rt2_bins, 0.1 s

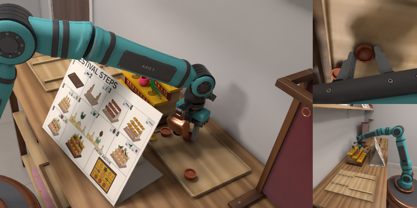R 824 46 789, 0 0 -100, 64 -77 0, 39. Base. Camera 457 -769 1543, 23 78 -59, 97 -21 10

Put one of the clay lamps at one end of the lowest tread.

0 128 128 131 128 128 128 188 128 128 128
